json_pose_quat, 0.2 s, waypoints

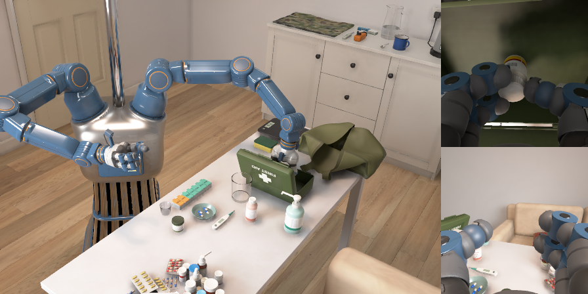R 506 85 281, 49 83 26, 87 -50 -2, 44, tips 0 -34 116, 15 33 117, -15 33 117. L 348 631 68, 2 -10 -99, 70 71 -6, 12, tips 0 20 107, 17 -11 108, -19 -17 110. Camera 1818 139 1108, -84 14 -52, 14 99 3
{"right": {"position": [0.506, 0.085, 0.281], "rotation": [0.402, -0.531, -0.297, -0.684], "gripper": 0.044, "thumb": [0.000, -0.034, 0.116], "index": [0.015, 0.033, 0.117], "middle": [-0.015, 0.033, 0.117]}, "left": {"position": [0.348, 0.631, 0.068], "rotation": [0.030, 0.380, 0.923, -0.043], "gripper": 0.012, "thumb": [0.000, 0.020, 0.107], "index": [0.017, -0.011, 0.108], "middle": [-0.019, -0.017, 0.110]}}

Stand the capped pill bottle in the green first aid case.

{"right": {"position": [0.507, 0.085, 0.282], "rotation": [0.401, -0.532, -0.298, -0.683], "gripper": 0.045, "thumb": [0.000, -0.035, 0.116], "middle": [-0.016, 0.034, 0.117]}, "left": {"position": [0.348, 0.632, 0.058], "rotation": [0.030, 0.380, 0.924, -0.042], "gripper": 0.000, "thumb": [-0.001, 0.016, 0.105], "index": [0.009, -0.010, 0.107], "middle": [-0.009, -0.010, 0.105]}}
